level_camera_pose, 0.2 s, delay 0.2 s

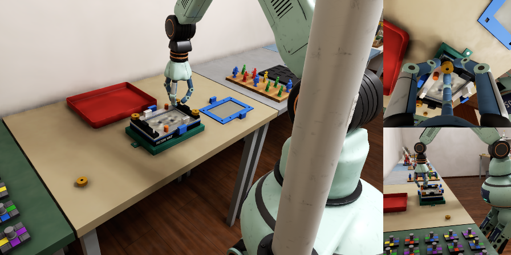R -20 433 828, 0 100 0, 73 0 -68, 31, tips 0 -23 147, 20 12 147, -20 12 147. Base. Camera 509, 4 55 83, 100 -8 0
R495608457500600500573500432031t500500500i500500500m500500500 B500500500

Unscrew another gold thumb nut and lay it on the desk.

R495609457500600500574500432019t500506500i495497500m505497500
